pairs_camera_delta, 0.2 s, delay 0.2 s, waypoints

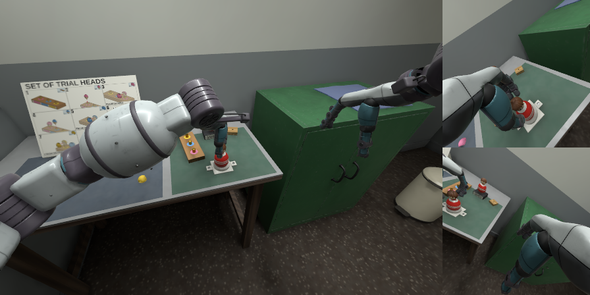R 351 -34 492, 0 79 61, -19 -60 78, 119, tips 21 -14 152, 30 130 154, 6 130 155. L -3 -3 609, 6 76 65, -6 65 -76, 50, tips 21 -23 153, 34 -93 154, 9 -94 154. Base. Camera 473, 0 -79 -61

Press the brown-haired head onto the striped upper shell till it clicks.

R: position x=+0 y=+0 z=+0 rotation rx=+0.0 ry=-0.1 rz=+0.0 | L: position x=+2 y=-25 z=-16 rotation rx=-2.4 ry=-2.2 rz=+2.3 grip=+1 thumb thumb_x=+0 thumb_y=+0 thumb_z=+1 index index_x=+0 index_y=-1 index_z=+0 middle middle_x=+0 middle_y=+0 middle_z=+0 | base forward=+0 left=+0 turn_left=+0.0
